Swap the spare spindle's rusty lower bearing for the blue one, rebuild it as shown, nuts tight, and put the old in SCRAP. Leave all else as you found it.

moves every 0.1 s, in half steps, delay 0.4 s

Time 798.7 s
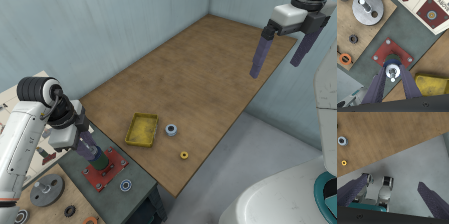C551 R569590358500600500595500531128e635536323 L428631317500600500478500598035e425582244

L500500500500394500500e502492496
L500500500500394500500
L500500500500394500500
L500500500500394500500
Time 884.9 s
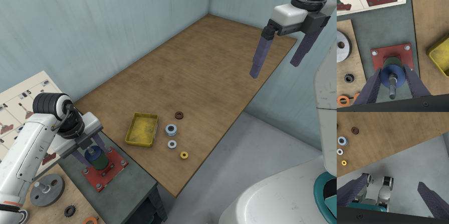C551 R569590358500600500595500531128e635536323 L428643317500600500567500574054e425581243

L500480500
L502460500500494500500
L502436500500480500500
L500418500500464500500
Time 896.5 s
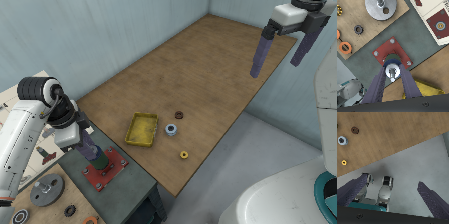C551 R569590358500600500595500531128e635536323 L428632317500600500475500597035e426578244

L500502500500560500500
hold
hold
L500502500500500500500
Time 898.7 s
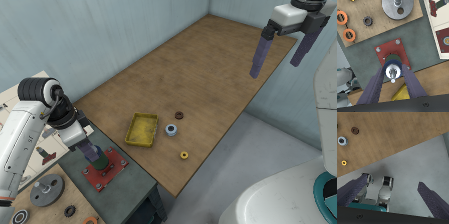C551 R569590358500600500595500531128e635536323 L428632317500600499433501574046e426578244

L500498500500396500500
L500500500500396500500
L500500500500394500500e502492498
L500500500500394500500
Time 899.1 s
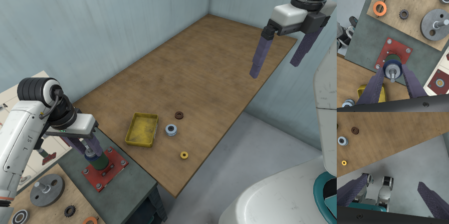C551 R569590358500600500595500531128e635536323 L428632317500600500400500492046e426577243

L500498500500396502500
L500500500500396502500
L500500500500394500500e502494500
L500500500500394500500
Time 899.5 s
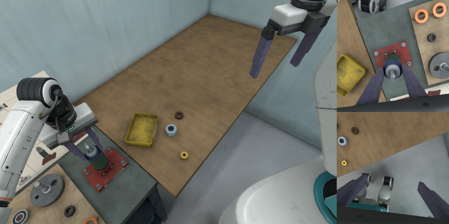C551 R569590358500600500595500531128e635536323 L428632317501600500430500429046e427576243

L500500500500396500500
L500500500500396500500e502492500
L500500500500394500500
L500498500500402500500
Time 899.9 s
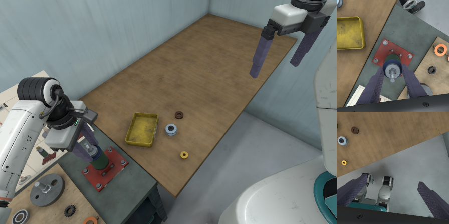C551 R569590358500600500595500531128e635536323 L428632317500600500503500400046e427575243

L500500500500440500500
L500500500500480500500
hold
L500500500500500498460
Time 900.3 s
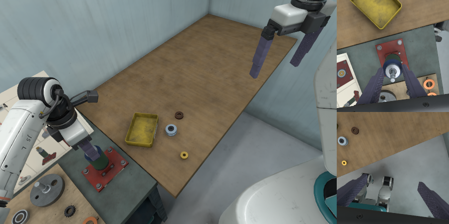C551 R569590358500600500595500531128e635536323 L428632317500600500574501433046e427574243

L500500500500500498460
L500502500500500500460
hold
L500500500500500500460
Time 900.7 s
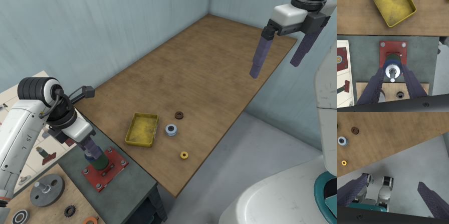C551 R569590358500600500595500531128e635536323 L428632317500600500585500447046e427574243

hold
L500500500500508500500
L500500500500546500500e502496500
L500500500500586500500
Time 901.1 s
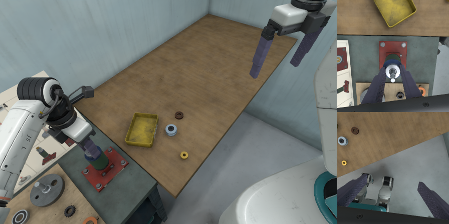C551 R569590358500600500595500531128e635536323 L428632317500600500585500447035e427574243

L500500500500602500500
L500500500500604500500
L500500500500606500500e500500500
L500500500500606500500
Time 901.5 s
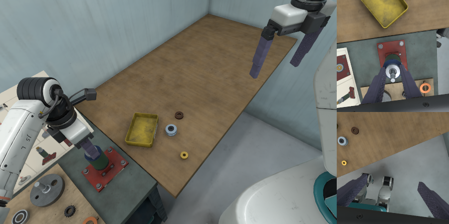C551 R569590358500600500595500531128e635536323 L428632317500600500569500428034e427574243

L500500500500606500500
L500500500500606500500
L500500500500604500500
L500500500500604500500e500500500
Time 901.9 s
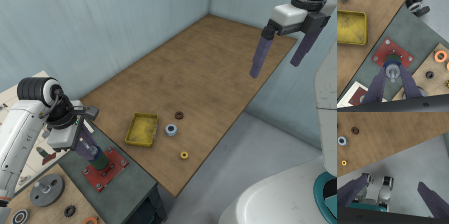C551 R569590358500600500595500531128e635536323 L428632317500600500485500401034e427575243

L500500500500606500500
L500500500500606500500
L500500500500606500500
L500500500500606500500e500500500
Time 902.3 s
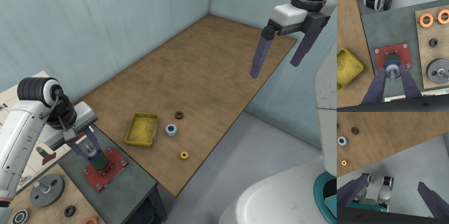C551 R569590358500600500595500531128e635536323 L428632317500600500418500442034e427576243

L500500500500606500500
L500500500500604500500
L500500500500604500500
L500500500500606500500e500500500
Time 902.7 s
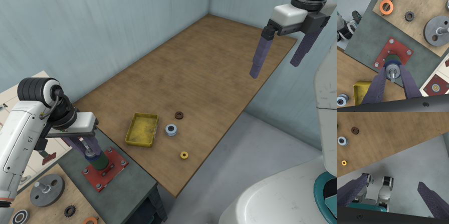C551 R569590358500600500595500531128e635536323 L428632317500600500401500510034e426578243

L500500500500606500500
L500500500500606500500
L500500500500606500500
L500500500500606500500e500498502
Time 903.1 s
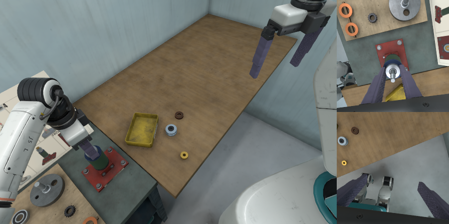C551 R569590358500600500595500531128e635536323 L428632317500600500439500579034e426578243

L500500500500604500500
L500500500500598500500
L500500500500560500500
L500500500500520500500
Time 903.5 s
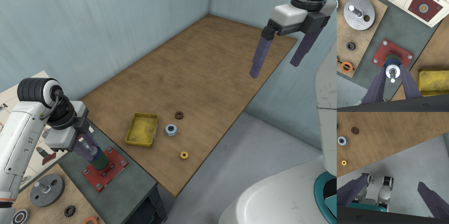C551 R569590358500600500595500531128e635536323 L428632317500600500516500599034e426579243

hold
hold
L500500500500500500511
hold
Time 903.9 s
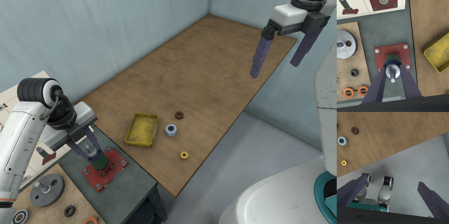C551 R569590358500600500595500531128e635536323 L428632317500600500567500574034e426579243

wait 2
L500500500500492500500
L500500500500454500500
L500500500500414500500e502494500
L500500500500398500500
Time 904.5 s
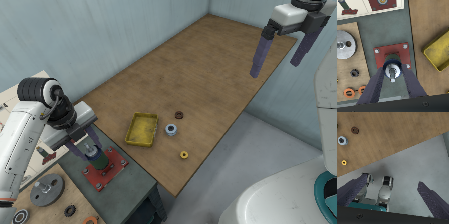C551 R569590358500600500595500531128e635536323 L428632317500600500567500574045e426579244

L500498500500396500500
L500500500500396500500
L500500500500394500500e502492498
L500500500500394500500
